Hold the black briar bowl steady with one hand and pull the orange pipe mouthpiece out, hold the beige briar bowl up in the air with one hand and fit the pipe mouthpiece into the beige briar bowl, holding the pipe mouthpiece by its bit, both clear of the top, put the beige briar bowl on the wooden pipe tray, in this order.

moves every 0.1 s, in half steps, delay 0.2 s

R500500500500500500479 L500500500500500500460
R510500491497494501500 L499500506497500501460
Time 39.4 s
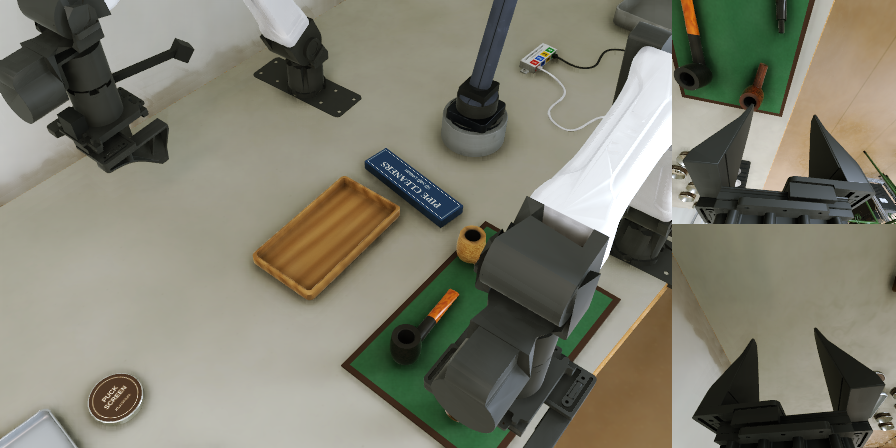C549 R426668434503600503577500437075 L541670341501600502578500437075

R525502478494486504500 L496502518496500505462
R541502461490476507500 L498502530492500508500
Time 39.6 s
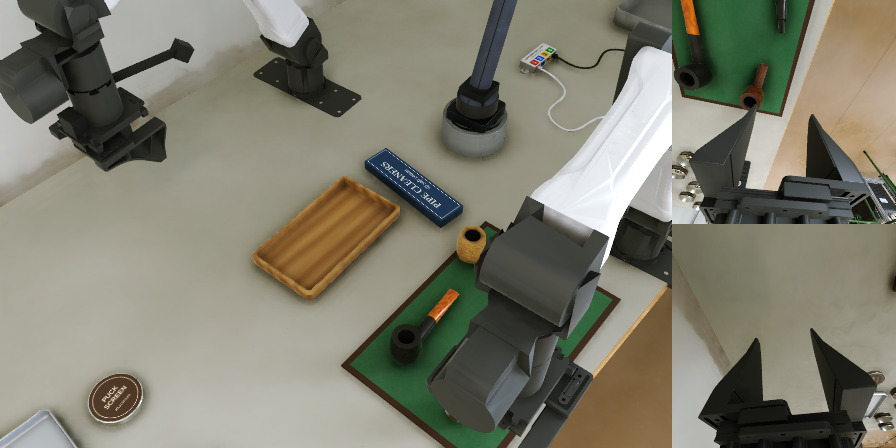C549 R426668434503600503578500437056 L541670341501600502578500437057

R555500445487468510500 L496498538488500508500
R563498436484464511500 L494498543487500510500
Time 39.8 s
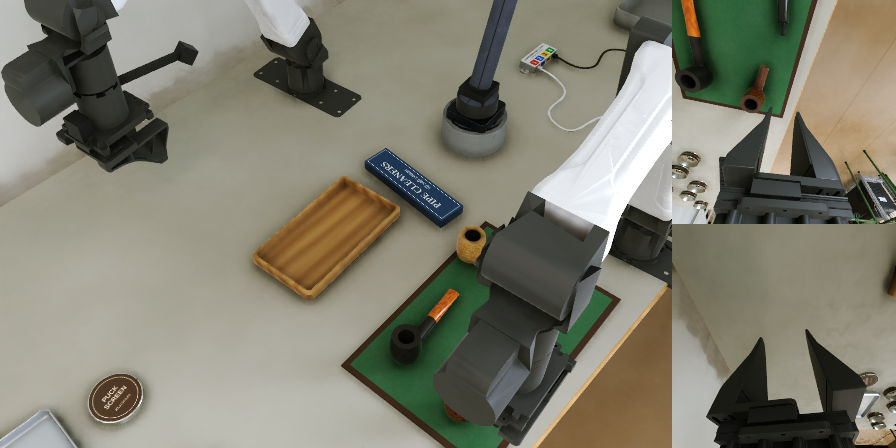C549 R429668432501600501581499441054 L541670343499600500578501437030

R568498436483464508500 L491498544486498511500
R569498438483462508500 L492502542486498511500
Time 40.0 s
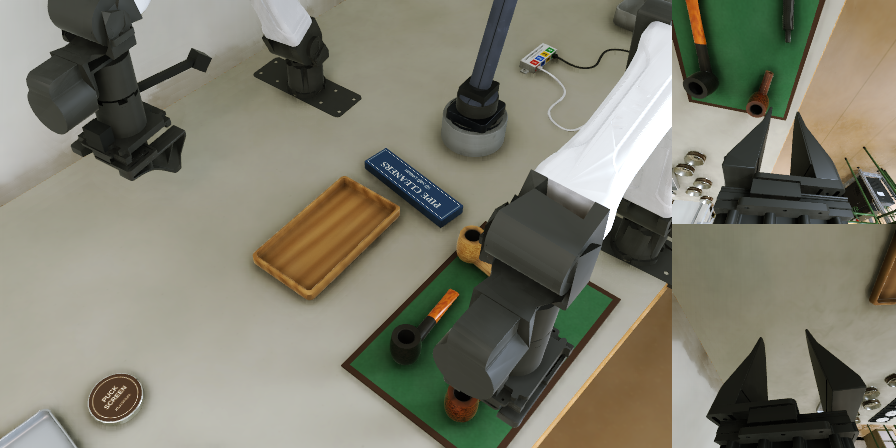C549 R436668424498600495588500453054 L540670347496600495577500437030

R570498441484462506500 L492502542486498511500
R570500439482462505500 L491502544487500510500
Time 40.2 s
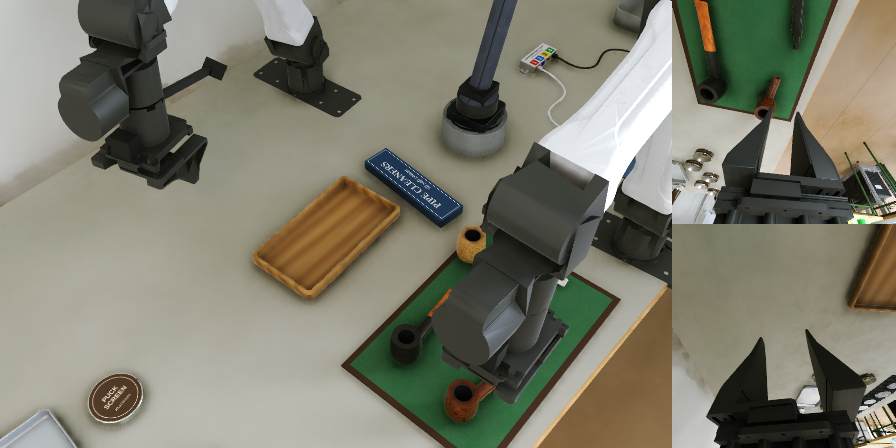C549 R441668420497599490592499461054 L540670350493599492578501437030

R569502437483464504500 L491502544487500510500
R568504434481462503500 L491502544484500511500
